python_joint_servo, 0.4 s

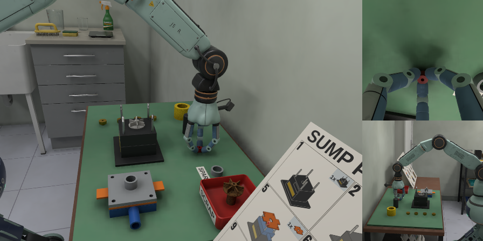R joints 1 43 77 0 50 104, 575 -6 31, 0 0 -100, -26 -97 0, 10, tips 0 -12 146, 11 6 146, -13 7 146. Torso joints 235. Base. Camera 331 -611 435, 26 86 -45, 96 -26 6
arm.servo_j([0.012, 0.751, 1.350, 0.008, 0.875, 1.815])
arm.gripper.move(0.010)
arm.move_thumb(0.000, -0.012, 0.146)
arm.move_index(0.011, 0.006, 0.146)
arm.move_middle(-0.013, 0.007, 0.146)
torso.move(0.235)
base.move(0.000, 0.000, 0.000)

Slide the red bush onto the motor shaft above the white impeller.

arm.servo_j([-0.002, 0.580, 1.512, 0.009, 0.879, 1.763])
arm.gripper.move(0.000)
arm.move_thumb(0.000, -0.003, 0.142)
arm.move_index(-0.001, 0.000, 0.139)
arm.move_middle(-0.001, 0.000, 0.139)
